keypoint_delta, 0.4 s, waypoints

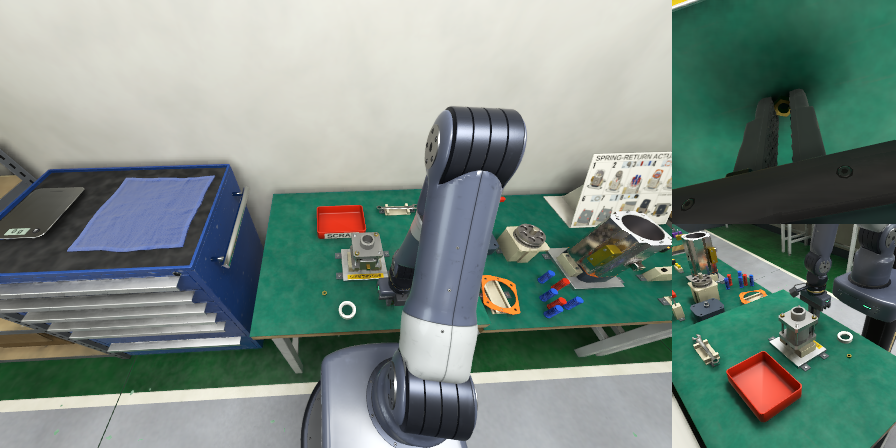R 174 740 308, 0 100 0, 100 0 6, 13. Base. Head -3 50. Camera 753, 0 77 64, 100 0 0

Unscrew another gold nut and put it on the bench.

R500500500485500500515501502 B500500500 E500500
